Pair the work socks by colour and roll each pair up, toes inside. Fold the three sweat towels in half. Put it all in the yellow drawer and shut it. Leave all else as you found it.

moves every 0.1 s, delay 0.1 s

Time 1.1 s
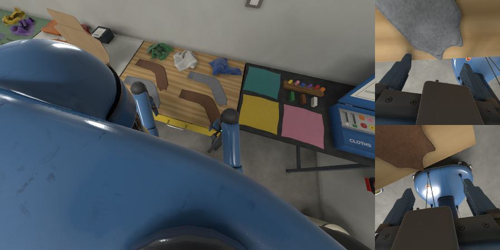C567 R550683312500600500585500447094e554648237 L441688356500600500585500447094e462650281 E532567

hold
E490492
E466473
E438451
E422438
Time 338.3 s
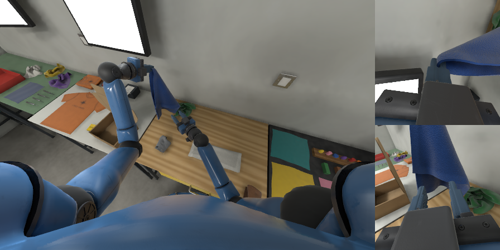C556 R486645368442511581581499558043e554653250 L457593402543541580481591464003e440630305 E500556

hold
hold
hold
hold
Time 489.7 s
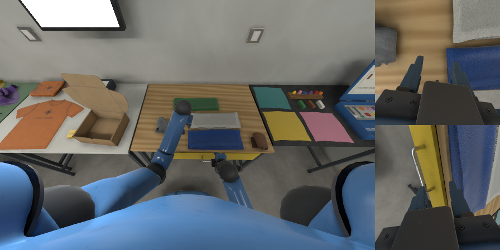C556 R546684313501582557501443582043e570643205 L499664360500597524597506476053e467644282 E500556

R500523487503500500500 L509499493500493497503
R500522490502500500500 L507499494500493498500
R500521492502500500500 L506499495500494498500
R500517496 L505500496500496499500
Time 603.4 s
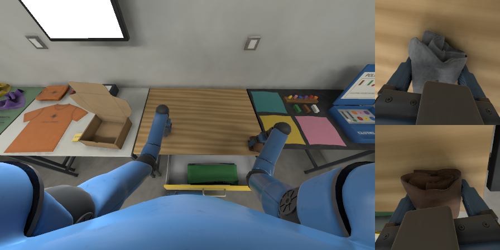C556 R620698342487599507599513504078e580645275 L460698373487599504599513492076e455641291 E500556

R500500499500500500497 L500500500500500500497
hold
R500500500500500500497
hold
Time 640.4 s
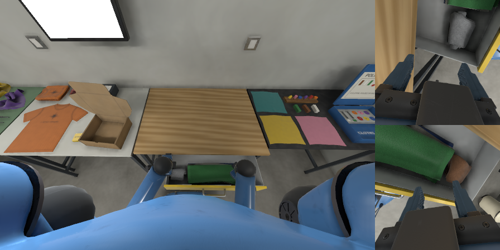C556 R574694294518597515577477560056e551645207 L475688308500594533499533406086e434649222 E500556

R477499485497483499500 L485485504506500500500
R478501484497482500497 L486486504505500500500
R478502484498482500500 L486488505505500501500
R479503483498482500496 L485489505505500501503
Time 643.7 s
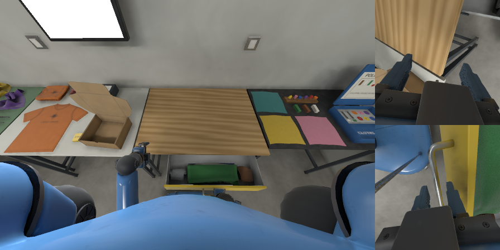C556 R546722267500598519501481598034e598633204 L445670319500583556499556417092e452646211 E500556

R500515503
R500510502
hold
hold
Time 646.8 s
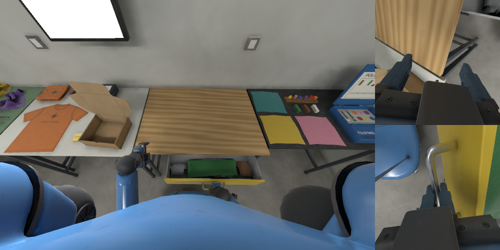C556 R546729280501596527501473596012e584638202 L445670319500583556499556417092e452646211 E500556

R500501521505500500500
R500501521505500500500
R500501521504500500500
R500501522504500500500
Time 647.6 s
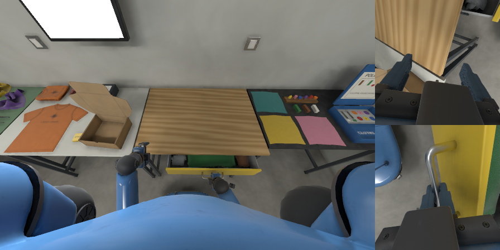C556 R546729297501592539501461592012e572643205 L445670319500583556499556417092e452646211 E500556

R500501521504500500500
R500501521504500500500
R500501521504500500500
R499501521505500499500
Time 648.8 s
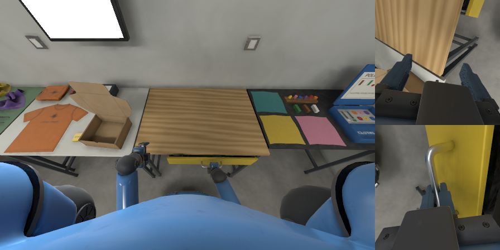C556 R547729315501586550501450586012e565648214 L445670319500583556499556417092e452646211 E500556

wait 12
R499501503
R499501504501500500500
R499501506
R499501508
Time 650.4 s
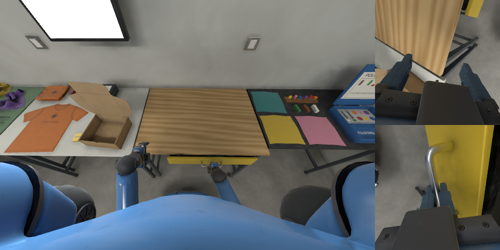C556 R547729316501586551501449586012e564648215 L445670319500583556499556417092e452646211 E500556

R499501509501499500500
R499501508
R499501507501499500500
R499501507502500500500
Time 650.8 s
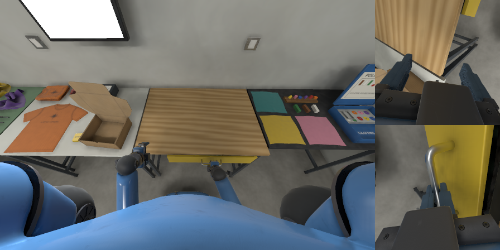C556 R547729319501586552501448586012e564648216 L445670319500583556499556417092e452646211 E500556

R499501506
R499501505
R499501504
R499501504501499500500
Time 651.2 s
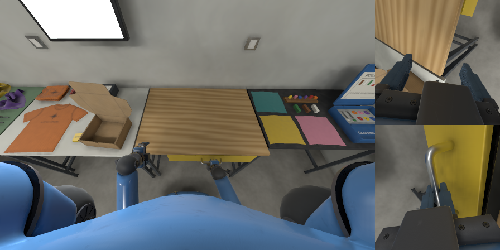C556 R547729321501585553501447585012e563649218 L445670319500583556499556417092e452646211 E500556

R499501505
hold
hold
R499501503500500500510
R500501501500500500520
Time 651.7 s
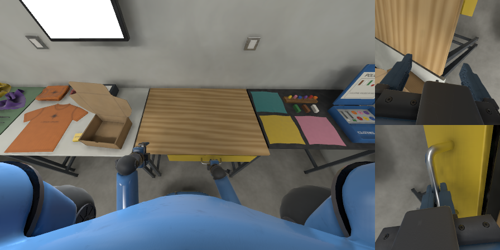C556 R547729321501585553501447585012e563649218 L445670319500583556499556417092e452646211 E500556

R500501500
R500501500500499500524
R500500499
R500498497
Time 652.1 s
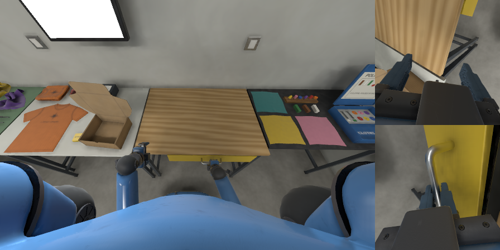C556 R547729321501585553500447585023e563649218 L445670319500583556499556417092e452646211 E500556

R500496496
R500494496
R500490494
R500486490
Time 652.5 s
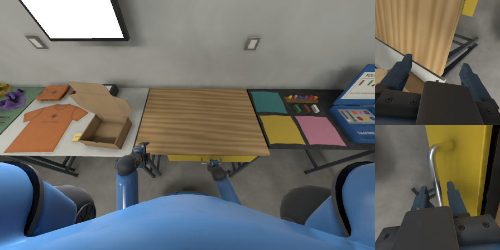C556 R547727319501585553500447585036e564648215 L445670319500583556499556417092e452646211 E500556

R499479486500500500503
R500473484500500500514
R502471483
R503470484498500500528
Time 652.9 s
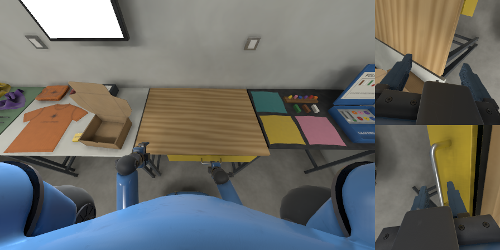C556 R547719314501585553500447585036e567645209 L445670319500583556499556417092e452646211 E500556

R505470486497500500500
R508470488497500500517
R510470491497500500500
R510469494498500500512
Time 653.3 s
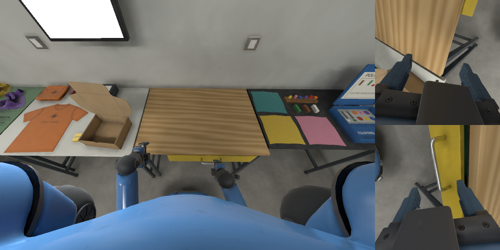C556 R549705307501587550500450587077e567641201 L445670319500583556499556417092e452646211 E500556

R512469495498500500500
R514471497498500500505
R512477498498500500500
R508484499
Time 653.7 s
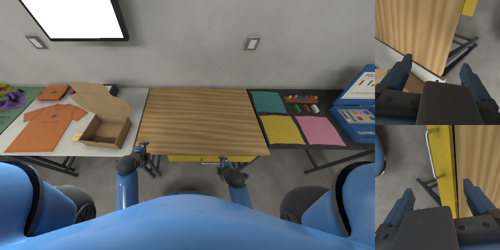C556 R555690305500588547500453588094e559640197 L445670319500583556499556417092e452646211 E500556

R504492501
hold
hold
hold
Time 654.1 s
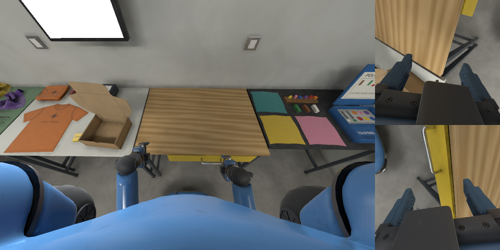C556 R557687305500589546500454589094e557640198 L445670319500583556499556417092e452646211 E500556

hold
hold
hold
hold
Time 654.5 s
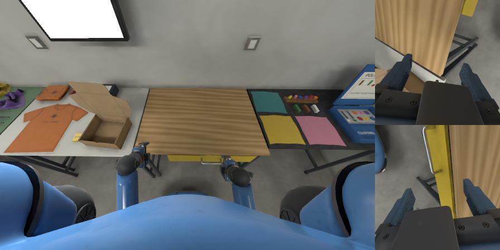C556 R557687305500589546500454589094e557640198 L445670319500583556499556417092e452646211 E500556

hold
hold
hold
hold
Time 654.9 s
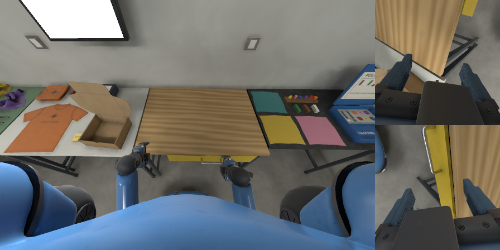C556 R557687305500589546500454589094e557640198 L445670319500583556499556417092e452646211 E500556

done
